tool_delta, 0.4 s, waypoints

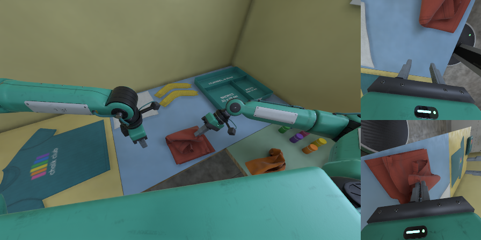R 84 508 307, -69 68 -23, -64 -73 -22, 3. L -158 443 243, 0 100 0, 45 0 -89, 50. Base. Head -8 52. Camera 586, 0 79 61, 100 0 0

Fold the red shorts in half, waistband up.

R472513483500511490503 L500500500 B500500500
